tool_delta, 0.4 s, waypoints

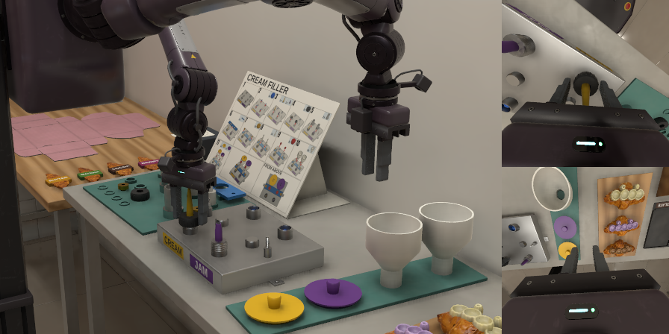R 210 468 1320, 0 100 0, 51 0 -86, 28. L -134 679 1629, 0 100 0, -84 0 54, 56. Base. Camera 1613, 0 33 94, 100 1 0

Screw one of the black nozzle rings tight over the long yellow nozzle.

R500500500500500500500 L500501500500500422500 B500500500
